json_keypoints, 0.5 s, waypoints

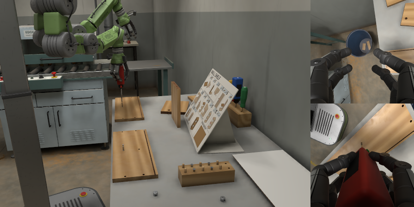R 430 107 188, 2 -1 -100, 88 48 2, 20, tips 19 -17 144, 18 19 145, -18 17 145, -18 -16 144. L 598 291 413, 49 8 -87, -45 -83 -34, 40, tips 18 28 147, 18 -28 147, -18 -27 147, -18 28 147. Base. Camera -122 -1397 553, 43 85 -31, 88 -47 -3
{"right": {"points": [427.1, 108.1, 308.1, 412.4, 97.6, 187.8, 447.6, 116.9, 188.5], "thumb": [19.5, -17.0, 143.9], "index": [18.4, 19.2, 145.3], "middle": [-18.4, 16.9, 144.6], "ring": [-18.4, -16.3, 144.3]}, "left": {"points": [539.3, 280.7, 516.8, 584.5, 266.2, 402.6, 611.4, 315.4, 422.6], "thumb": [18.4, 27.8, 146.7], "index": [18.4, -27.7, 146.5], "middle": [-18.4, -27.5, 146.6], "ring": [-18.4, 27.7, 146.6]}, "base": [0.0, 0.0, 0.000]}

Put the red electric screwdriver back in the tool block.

{"right": {"points": [437.9, 67.8, 342.7, 428.6, 61.9, 222.5, 452.3, 71.2, 222.9], "thumb": [17.9, 14.5, 125.5], "index": [19.4, -28.8, 110.3], "middle": [-17.4, -28.2, 112.6], "ring": [-17.4, 28.7, 111.1]}, "left": {"points": [539.0, 280.7, 516.6, 584.2, 266.2, 402.5, 611.1, 315.4, 422.4]}, "base": [-0.1, 0.1, 0.000]}
